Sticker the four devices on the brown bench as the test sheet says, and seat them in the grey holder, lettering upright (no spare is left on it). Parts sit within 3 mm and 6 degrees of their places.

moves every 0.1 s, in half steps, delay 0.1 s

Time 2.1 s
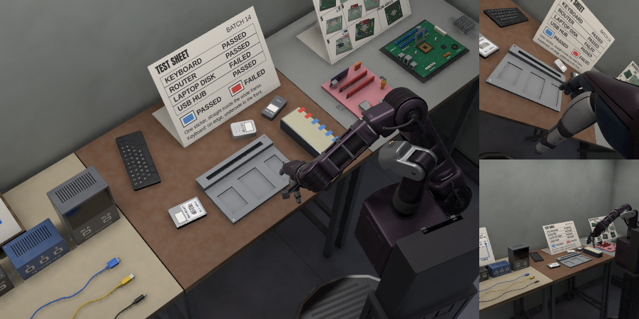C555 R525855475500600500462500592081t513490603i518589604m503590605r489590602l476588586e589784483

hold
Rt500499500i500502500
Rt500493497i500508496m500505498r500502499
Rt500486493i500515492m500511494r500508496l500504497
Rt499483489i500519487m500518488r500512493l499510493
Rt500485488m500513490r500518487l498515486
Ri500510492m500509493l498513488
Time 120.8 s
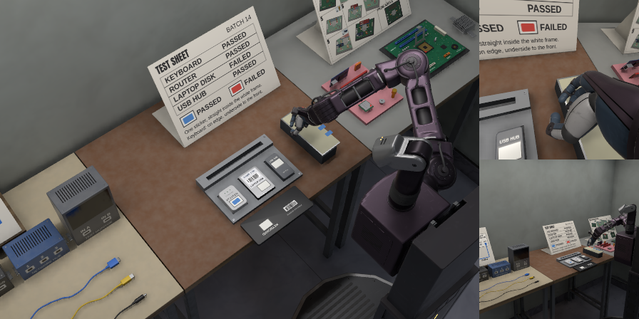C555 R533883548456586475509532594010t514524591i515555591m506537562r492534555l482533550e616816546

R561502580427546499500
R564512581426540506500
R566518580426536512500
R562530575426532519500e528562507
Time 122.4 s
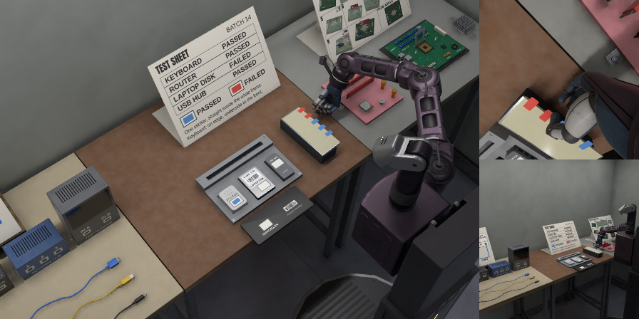C555 R549894571429537441529593524010t514524591i515555591m506537562r492534555l482533550e624837549

hold
R495502493
hold
hold
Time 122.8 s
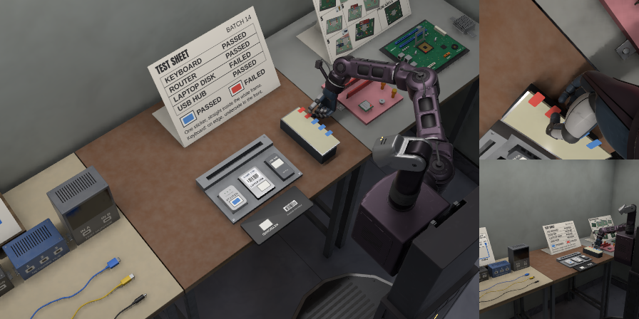C555 R547895569429537441529593524010t514524591i515555591m506537562r492534555l482533550e623838549

hold
Rt500505500i500496501
R501498496
Ri500495500
Ri501494500
Ri501494500
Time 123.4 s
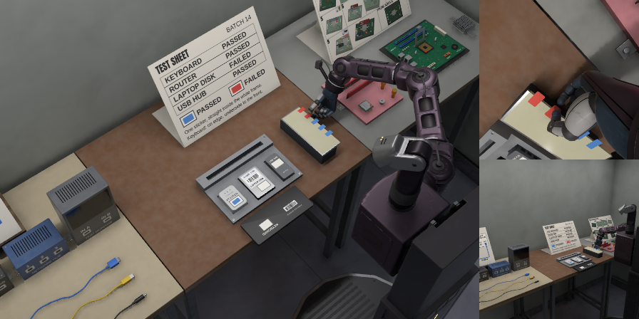C555 R547895569429537441529593524003t514528591i515551592m506537562r492534555l482533550e624837549

Rt500496500i501495500
Ri501495499
Rt500501499i500498499
Rt501506498i501496498m500500498r500500499l500500499
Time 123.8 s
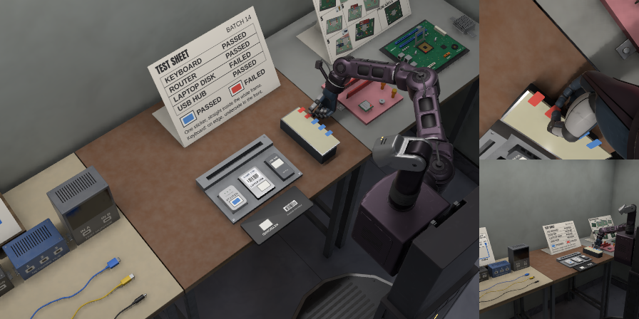C555 R547895569429537441529593524002t514526591i516544592m506537562r492534555l482533550e624837549

Rt501510496i501495496m500500497r500500497l501500498
Rt500504500i500498500m500500501r500500501l501500500
Rt500498501i499502501l500500501
Rt500501500i500499500m500500502r499500501l500500501
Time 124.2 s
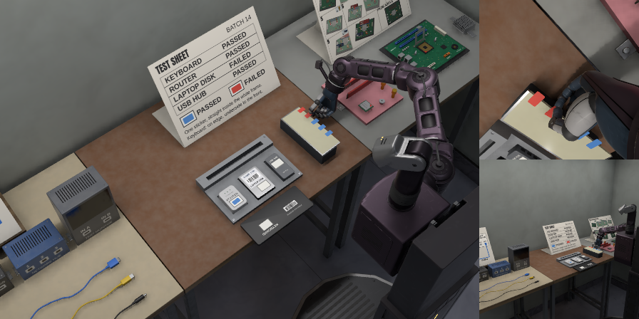C555 R547895569429537441529593524000t515531589i516542591m506536561r492533554l483533549e624837549

Rt501505498i501495498m500500498r500500498l500500498
Rt501508497i502492496
Rm500500497r500500497
Rt501509496i502493495m500500497l501500498
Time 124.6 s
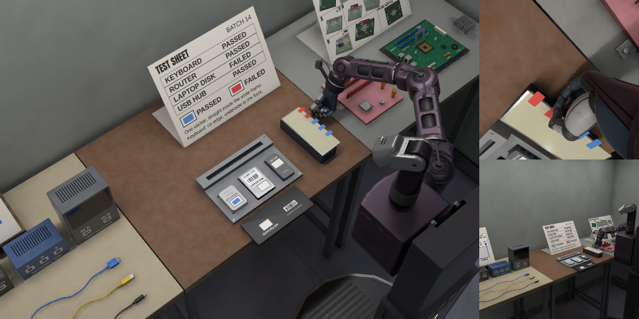C555 R547895569429537441529593524000t515531590i516541591m506537560r492533553l482533548e624837549

Ri502493495r500500498
Rm500500497r500500498l500500498
Rr500500498l500500498
Rm500500497r500500498
hold
Rm500500498r500501498l500501499
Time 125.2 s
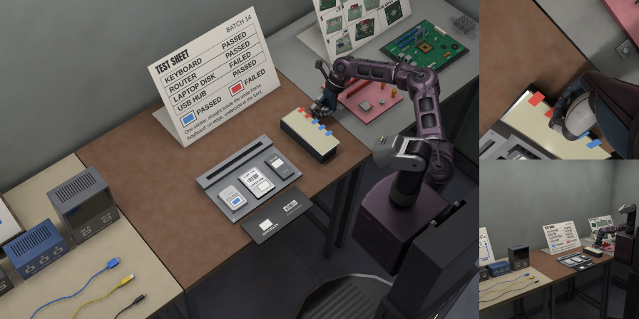C555 R547895569429537441529593524000t515532590i516541591m506537555r492533550l482533545e624837549

hold
Rm500501498l500501499
hold
hold
Rr499501499l500501499
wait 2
R499494498
R499490498
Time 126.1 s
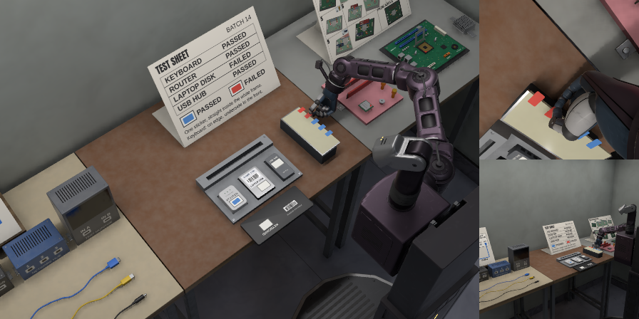C555 R547895569429537441529593524000t515532590i516541591m506538553r491535547l482535543e624837549

R499484498r500501499
R499482498
R499474498
R499472496
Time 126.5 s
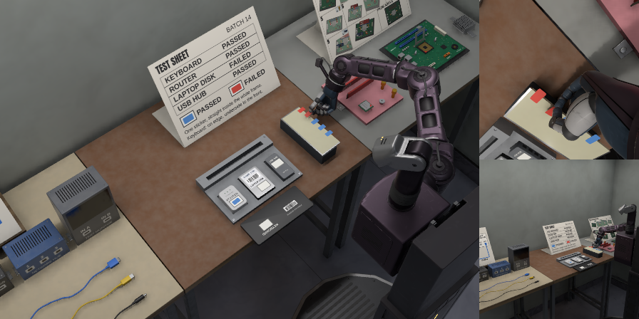C555 R547892569429537441529593524000t515532590i516541591m506538553r491536547l482535543e624836549

R501478496
hold
hold
hold
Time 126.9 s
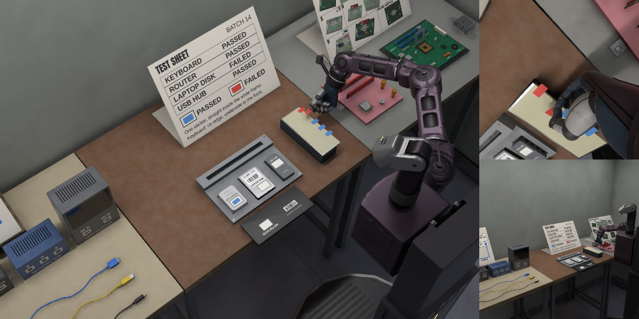C555 R547889569429537441529593524000t515532590i516541591m506538553r491536547l482535543e625835548

R495482493504490505500t500507497i501495497
R491468486509478507500t500502499i500498499
R482456473520460514500t500499500i500501500e492480501
R475456460527444520500t500496500i499503500e489478500
R470464453532432524500t500494500i499505500
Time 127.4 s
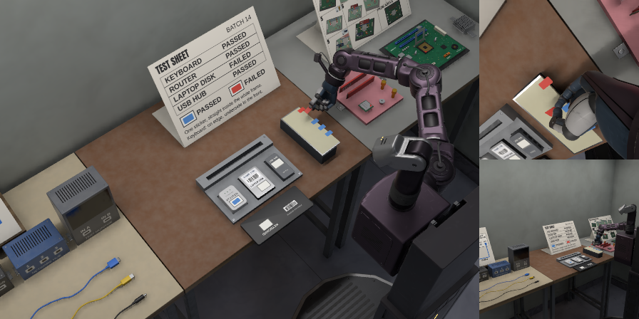C555 R546884566437539432518592535000t515531590i516542591m506538553r491536547l482535543e624832548

R469474450533428526500t500491501i499511500m500499504r500500503l500499503
R469488450533428526500t500497500i499509500m500500505r500499503
R468494448531428527500r500498506l500498505
R468500448531428527500t500502500m499500505r500500504l500500503
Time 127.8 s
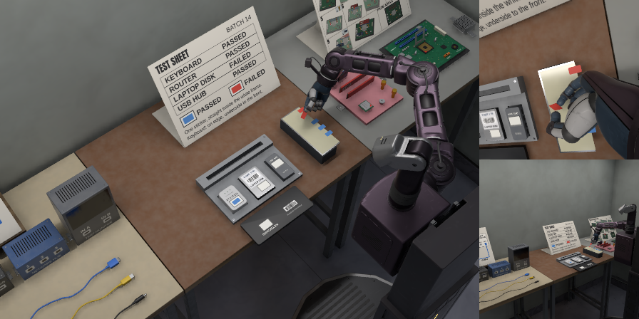C555 R541880556466547419482582555007t515525590i515552591m506537556r491535549l482534545e620832549

R467500446532426529500m499500504r500500503
R469502445532428529500m500499504r500500503l501500501e475506501
R469502445533428531500m500500502r500500502l500500501e478504499
R471502445531430531500e478504499
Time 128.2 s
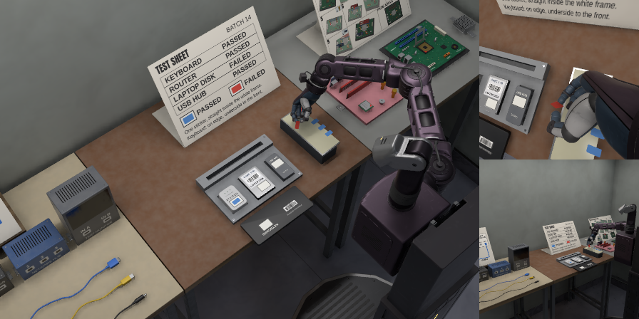C555 R536881547495561421442563552006t514526591i515553591m505537561r492534554l482534548e615833549

R471502443531428531500m500500501r500500501l500500501e474508499
R471500445531430531500e474506499
R471502443531428533500
R473502444532430535500
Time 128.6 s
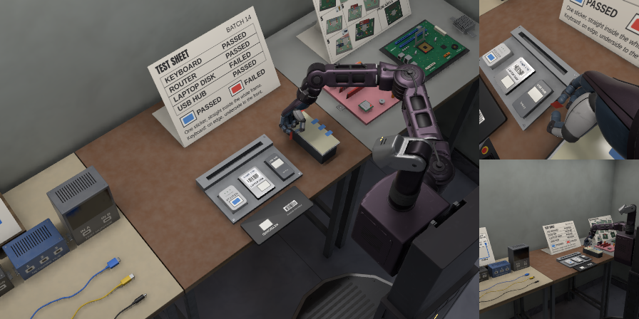C555 R531882537515577438413540528006t514526591i515553591m505536562r492534555l482533549e610834549

R474504441532430535500
R477504442532432535500
R476508441532432535500
R477516442531432538500e478514497
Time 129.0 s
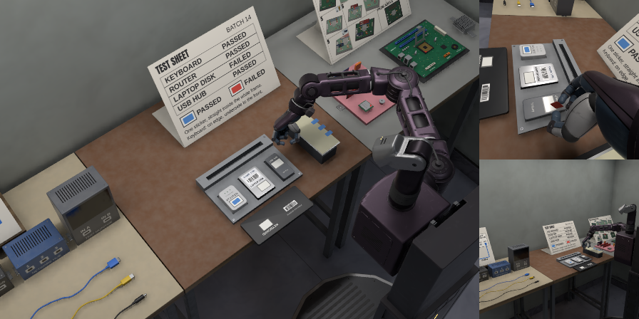C555 R526883528519591464402516490006t514526591i515553591m505536562r492534555l482533549e606837548

R477526442531432538500
R480540446530436536500
R482546451527446533500
R483548459520460525500
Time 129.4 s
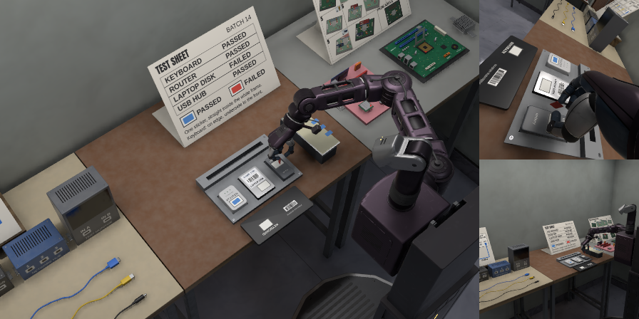C555 R521889519506599489413500451006t514526591i515553591m505536562r492534555l482533549e602842547

R481546466512474517500
R479538471505486509500
R473530474
R470516475
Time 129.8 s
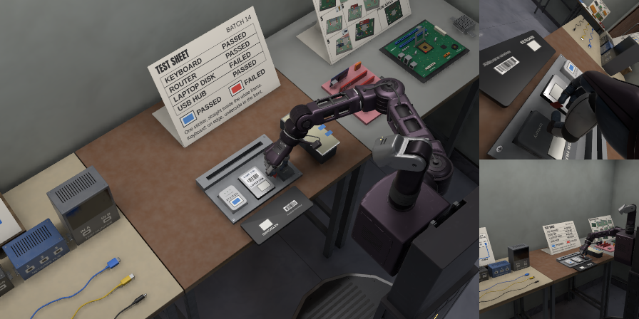C555 R517897513497600497422496437006t514526591i515553591m505536562r492534555l482533549e598848546

R469508473
R471506472
R474508475
R484508485
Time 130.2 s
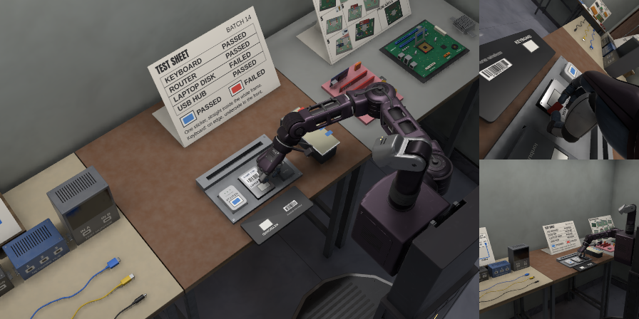C555 R511899509497600497422496437006t514526591i515553591m505536562r492534555l482533549e592849544

hold
R499500498
hold
hold
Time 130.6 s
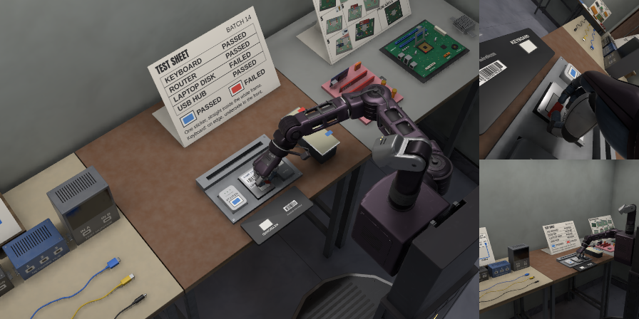C555 R510900507497600497422495437006t514526591i515553591m505536562r492534555l482533549e591849544

R490500491503498501500
R484500485
R486500484
R492500490500498500500
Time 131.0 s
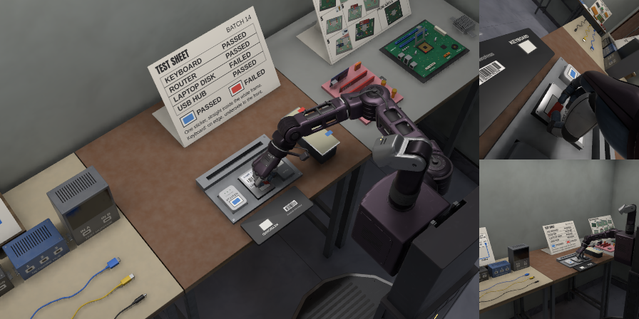C555 R508900506496600498423496437006t514526591i515553591m505536562r492534555l482533549e589849543

R496504495
R496510495e495500498
R496514495
R498514494
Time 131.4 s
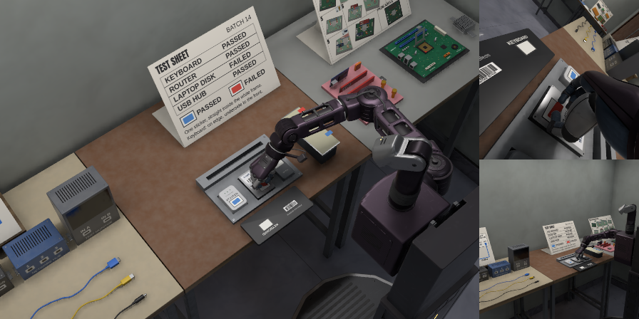C555 R507902505496600497423496436006t514526591i515553591m505536562r492534555l482533549e588850542

R499512496l501499501
R499512496t500503499i500497499m500500499l501499500
Rt501506498i501494498m500500497r500500497l501500498
Rt501508497i501492497
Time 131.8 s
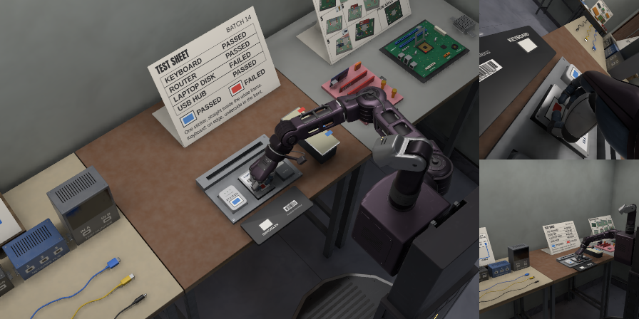C555 R507903505496600498423495436004t514527589i515552591m505536562r492534555l482533550e587850542

R499508498t501504499i501496499m500500497
Rt500500501i500499500m500500497r500500498l500500498
Rr500500498
R502506499t499496502i499503502m500500497r500500498l500500498
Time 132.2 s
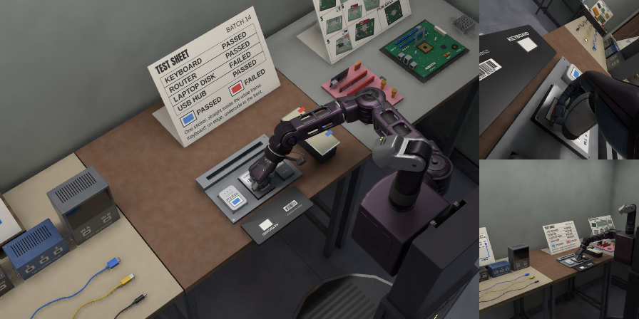C555 R507903505496600497423495436000t515534587i516547588m505537558r492534552l482533547e587851542

R502510499t499495503m500500499r500501498l500501499
R502512499t500495503i499503503r500501500
Rt500495503i499504503m500500502r500500501l500500501
Rm500500503r500500502l500499502
hold
Rt500494503m500500502r500500502l500500502
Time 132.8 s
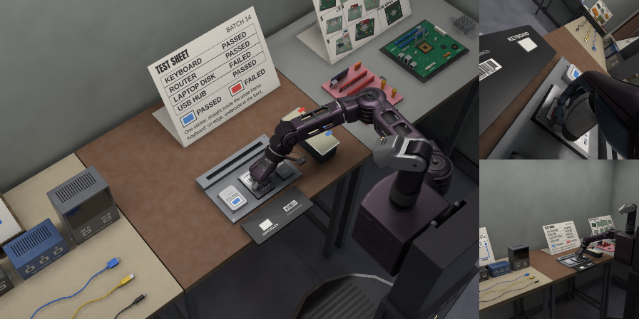C555 R507903505496600497423495436000t515533587i516548589m506536559r492535552l482533547e587851542

Ri499504503m500500502
R499512498t500493504i499505503
R496512495t500492503i499508503m500500502r500500502l500500501
R493512494t499490504i498509503m500500502l501499502
R493512494i499509503
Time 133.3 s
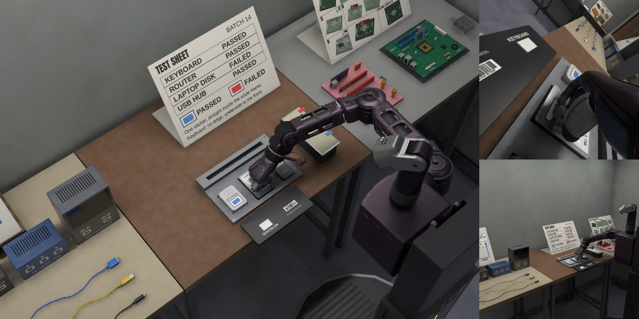C555 R506903504496600497423495436003t514529587i515551589m506536561r492534554l482533549e587851542

Rt499490504i498508503r500499501
Rt500491504i499508503
Rt500491504
Rt500491505i499507503
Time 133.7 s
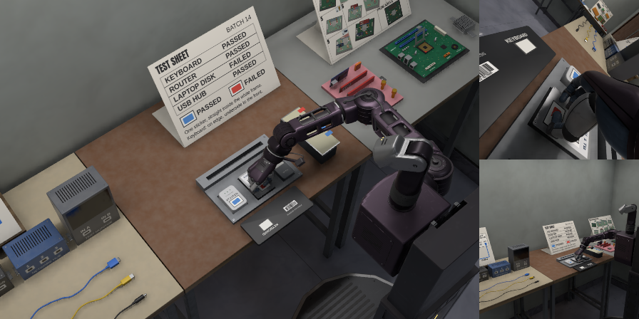C555 R506903504496600498423495436010t514524588i515557590m506536562r492533555l482532550e586851541

R501504502t500493503i499503502
R503494501t500499501i500498500r500500499l500501499
R500478500t501504500i501493498m500500498r500500498l500500498
R499466498t501508498i502491497m500500497r500500497
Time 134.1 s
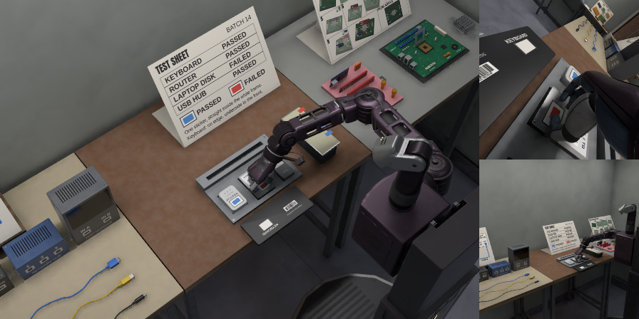C555 R506902504497600498423496436011t514522590i515556591m506536562r492533555l482533549e586850542

R499470498t500499501i500502501m500500501r500500501l500500501
Ri499505502
Rr500500502
hold
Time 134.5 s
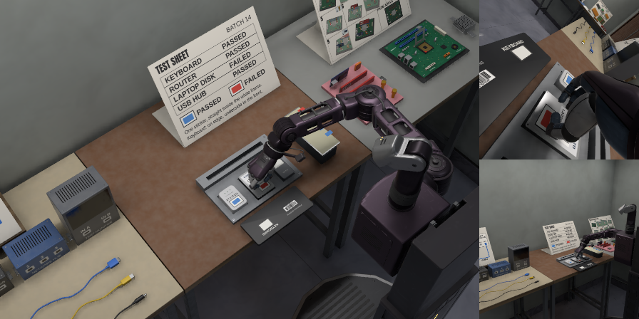C555 R506898504496600498423496436012t514522590i514557591m506536562r492533555l482533550e586848542

hold
R507480502498508494500t500502500i500498500
R515460512494518489500t501505499i501495499m500500498r500501499l500500499
R529442528486536480500t500502500i500499500m499500500r500501500l501500500e527450516
R542440540478552470500t500504499i500496499m500500499r500500499l500500499
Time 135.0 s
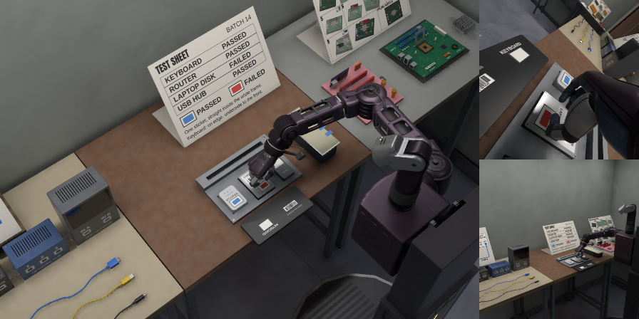C555 R508894506500600495419497442009t514524590i515555591m506536562r492534555l482533550e589844543

R552448549474564463500t500499500i500499500m500500501r500500501l500500501
R557460552471570462500t500502499i500496499m500500499r500500499l500500499
R558474553471572462500t500498501i500502501m500500501r500500501l500500501
R558484553469572462500
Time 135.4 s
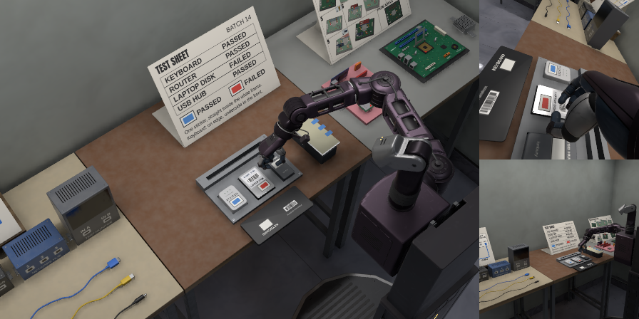C555 R518884514516595474403511479006t514525590i515552591m505536562r492534555l482533550e599836547

R558492553470572464500
R560494553471572466500t500499500e563484509
R562496552471572466500e566480506
R562496552469574469500
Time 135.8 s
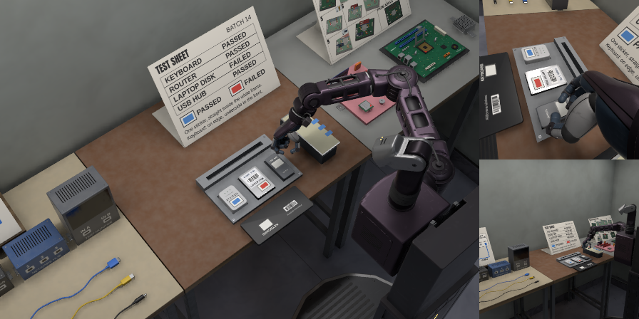C555 R529882524518583447408533520009t514524591i515555592m505536563r492534556l482533550e612833549

R562496552469574469500
R561494550470574470500
R563494549468574471500
R565496549468574471500
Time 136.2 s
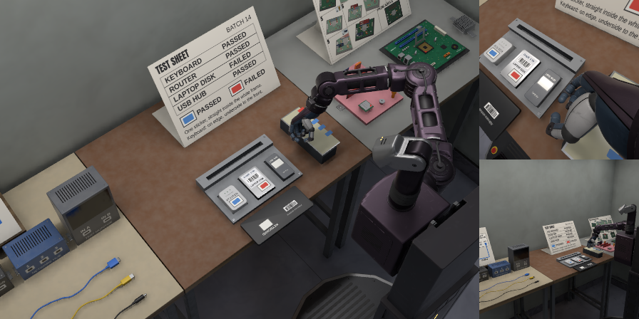C555 R541881533501568426435556550009t514524590i515555592m505536563r492534556l482533550e625832548

R565496551466574472500
R565496549467574474500e565492487
R564498547467572474500
R566500546467572474500
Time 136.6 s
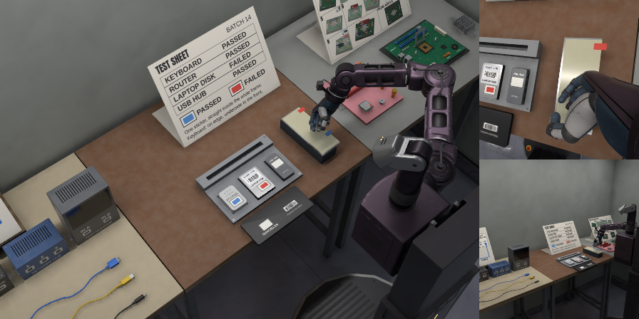C555 R552880542473552419474577558009t514524590i515555592m505536563r492534556l482533550e637831546

R565512544465572474500
R563524545465574474500
R560542542466570476500
R551552535467564480500
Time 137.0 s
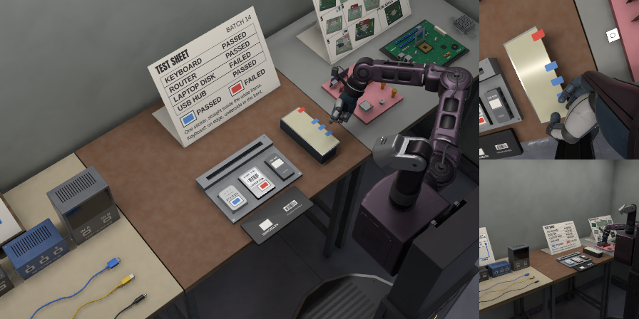C555 R564882552443541428512590542009t514524590i515555592m505536563r492534556l482533550e647834543

R529556515477546485500
R504548499488524491500
R492532490
hold
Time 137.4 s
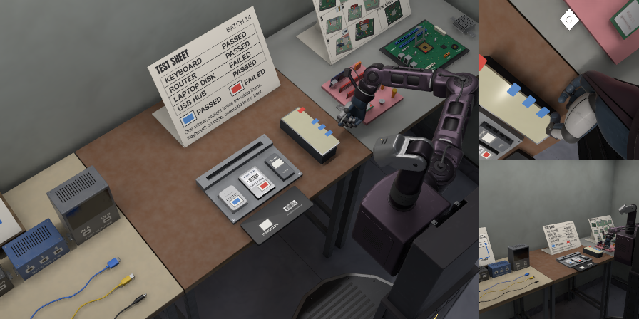C555 R568892555429537440529593523009t514524590i515555592m505536563r492534556l482533550e649837542

hold
hold
R485504488e489494504
R473510480502500499500
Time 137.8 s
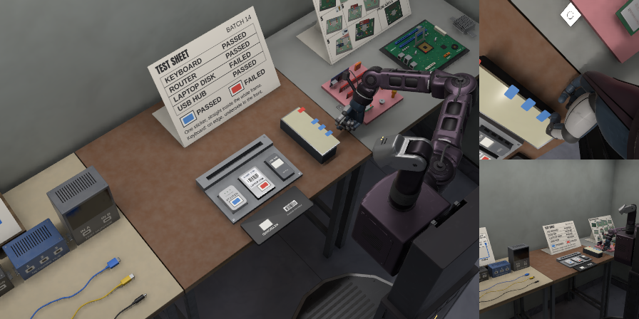C555 R567893554429537440529593524009t514524590i515555592m505536563r492534556l482533550e649837542

R472512476
R480510482
R489504487
hold
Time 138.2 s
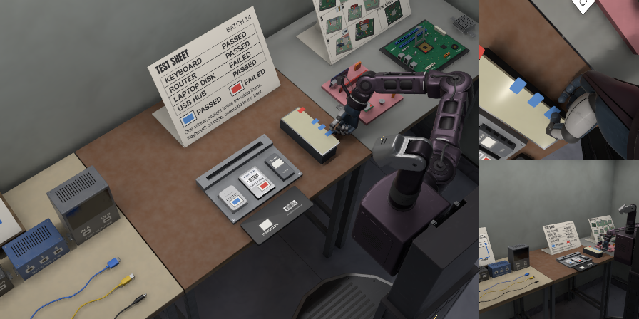C555 R563895551429538440529593524009t514524590i515555592m505536563r492534556l482533550e646836543

hold
hold
R500500500t500505500i500495500
hold
Ri500495500
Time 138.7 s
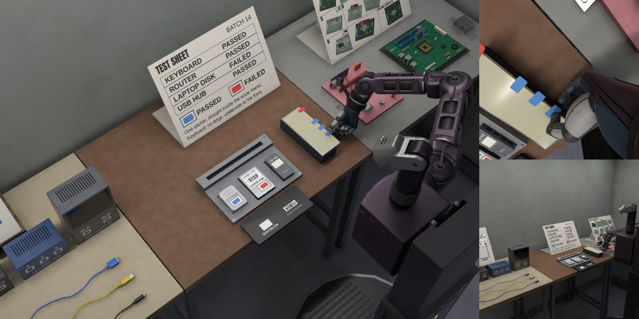C555 R563895551429538440529593524005t514527590i515552592m505536563r492534556l482533550e646836543

R499500498i501495500
Ri501495500
Rt500501500i501495500
Rt500496500i500495500
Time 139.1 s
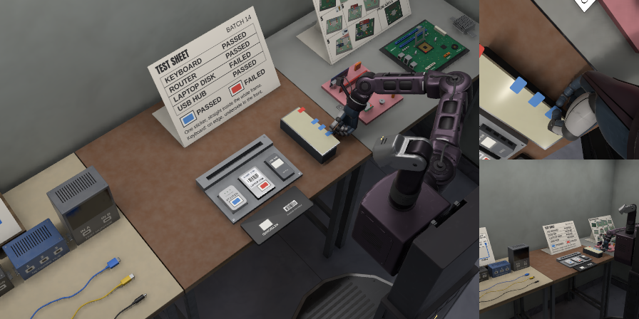C555 R563895551429538440529593524000t514529590i516547592m505536563r492534556l482533550e646836543

Rt500500499i500498499
Rt501504498i501496497m500500499r500500499l500500499
Rt500504500i500498499m500501500r499500500
Rt500504501
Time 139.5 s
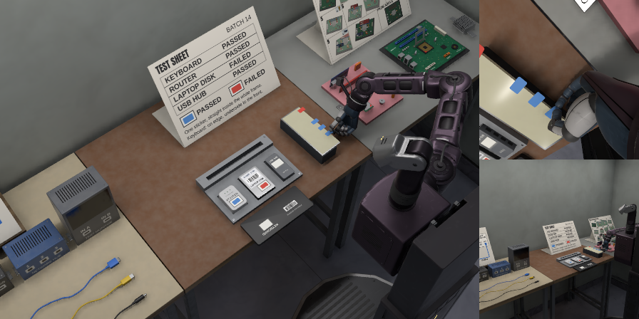C555 R563895551429538440529593524000t515531589i516543590m505536562r492534555l482533550e646836543

Rt500503501
Rt500502499i500498499
Rt501505497i501495497m500500497r500500498l501500498
Rt501507495i502492495
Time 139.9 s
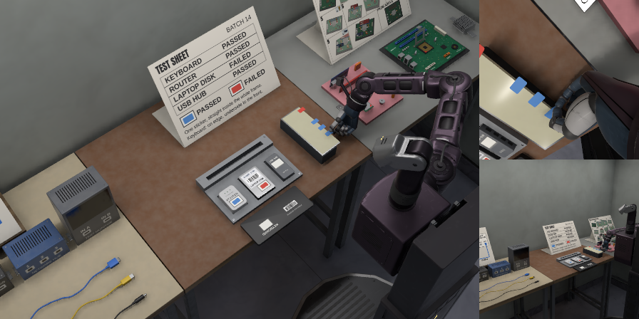C555 R563895551429538440529593524000t515532590i516543591m505537562r491534555l482533549e646836543

Rr501500497
Rt501508496m500500497l501500498
R499498498t501509496r500500498
R499492498m500500497r500500498l500500498
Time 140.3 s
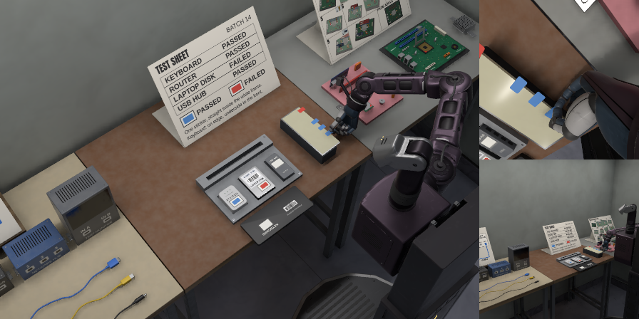C555 R563895551429538440529593524000t515532590i516542591m506537558r492534552l483533547e646836543

R499488498m500500497r500500498l500500498
R499484498
R499480498m500500498r500500498l500500498
R499472498m500500498r500500498
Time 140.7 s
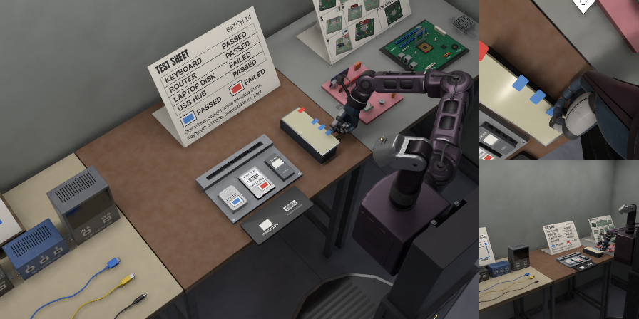C555 R563892551429538440529593524000t515533590i516542591m506537555r492533550l482533544e646836543

R499474498
hold
Rm500501499r500501499l500501499
hold
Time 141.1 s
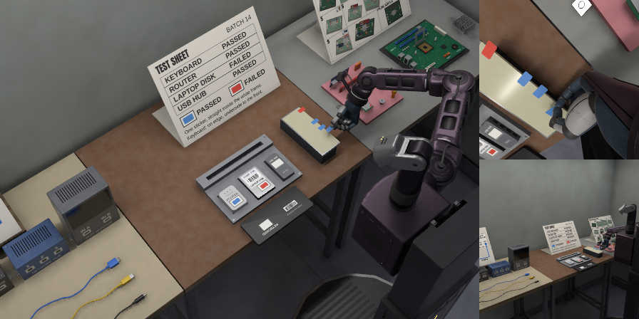C555 R563890551429538440529593524000t515533590i516542591m506538553r492534548l482534543e647835543

hold
hold
Rr499501499l500501500
R497498497
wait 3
R495484498504492505500t501506497i501495497r500501499
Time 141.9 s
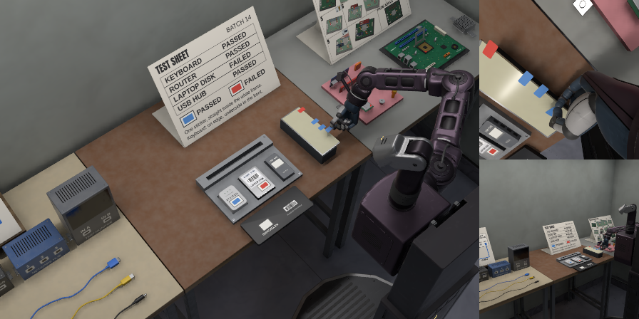C555 R562889551429538440529593524000t515533590i516542591m506538553r491535547l482535543e647835543

R490468495510480509500t500502499i500498499r500501500
R480456492519460517500t500499500i500501500r500499500
R472456489525446523500t500497500i500503500r500499500
R466464489529436528500t500494500i499505500
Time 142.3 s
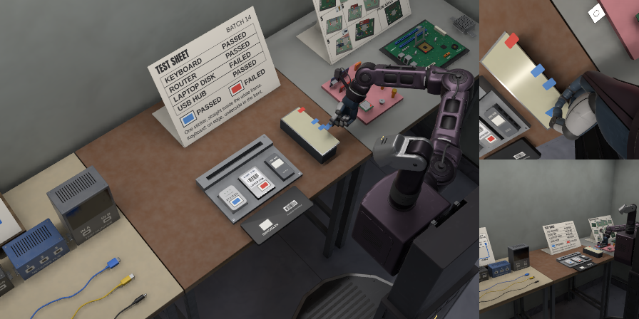C555 R559882549443539428509591541000t515531590i516544591m506538553r491535547l482535543e645833544

R464474488533432531500t500492500i498511500m500499504r500500503l501498502e465492510
R463486486533430531500t500496500i498511500m500500505r500499503l501498503
R464494483535428532500t500499500i499510500m500500505r500501504l500499504
R464498483535428532500m499500505r500499505l500499503
